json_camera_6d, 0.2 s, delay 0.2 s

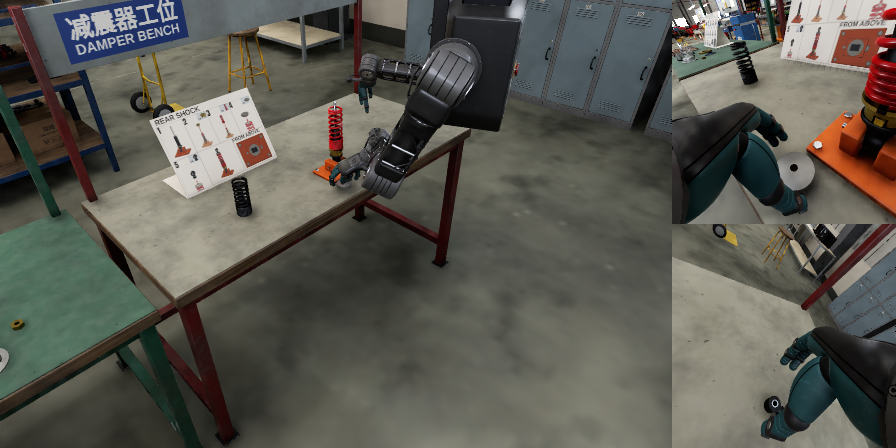R 123 -501 1961, 11 80 59, -11 -58 81, 77, tips 15 1 124, 24 92 125, 7 93 125, -10 40 66. L 32 -164 1706, -13 53 84, 95 -19 26, 76, tips 15 -1 125, 24 -92 126, 6 -92 125, -10 -40 66. Base. Camera 1748, -3 -80 -60
{"right": {"position": [0.123, -0.501, 1.961], "rotation": [-0.988, 0.156, -0.018, -0.107, -0.583, 0.805], "gripper": 0.077, "thumb": [0.015, 0.001, 0.124], "index": [0.024, 0.092, 0.125], "middle": [0.007, 0.093, 0.125], "ring": [-0.010, 0.040, 0.066]}, "left": {"position": [0.032, -0.164, 1.706], "rotation": [-0.300, -0.829, 0.473, 0.945, -0.191, 0.264], "gripper": 0.076, "thumb": [0.015, -0.001, 0.125], "index": [0.024, -0.092, 0.126], "middle": [0.006, -0.092, 0.125], "ring": [-0.010, -0.040, 0.066]}, "base": [0.000, 0.000, 0.000]}

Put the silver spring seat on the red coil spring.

{"right": {"position": [0.123, -0.501, 1.961], "rotation": [-0.988, 0.155, -0.019, -0.107, -0.583, 0.805], "gripper": 0.077, "thumb": [0.015, 0.001, 0.124], "index": [0.024, 0.092, 0.125], "middle": [0.007, 0.093, 0.125], "ring": [-0.010, 0.040, 0.065]}, "left": {"position": [0.029, -0.152, 1.726], "rotation": [-0.299, -0.829, 0.472, 0.946, -0.191, 0.263], "gripper": 0.062, "thumb": [0.015, -0.008, 0.125], "index": [0.024, -0.085, 0.126], "middle": [0.006, -0.083, 0.125], "ring": [-0.010, -0.040, 0.066]}, "base": [0.000, 0.000, 0.000]}
